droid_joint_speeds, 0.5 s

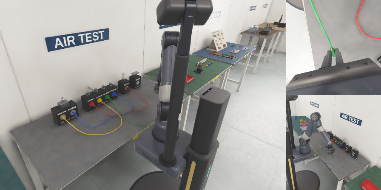R joints 48 29 112 -13 23 28, 313 -312 73, 13 -28 -95, 91 42 0, 14. Torso joints 526. Base. Camera -366 724 800, 56 -66 -50, -75 -66 3

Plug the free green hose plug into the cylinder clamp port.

[-0.11, 0.32, -0.69, 0.69, 0.35, -1.54, 1.00, 0.000, 0.000, 0.000, 0.000]
